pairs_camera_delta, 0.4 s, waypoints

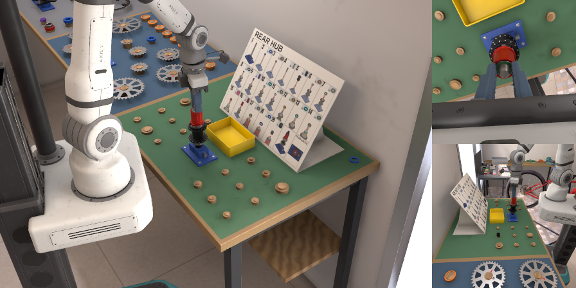R -56 -112 1524, 3 79 61, 30 58 -76, 21. Camera 1023, -3 -79 -61

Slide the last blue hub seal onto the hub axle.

position x=+55 y=-8 z=-26 rotation rx=+2.3 ry=-4.1 rz=-6.3 grip=+21
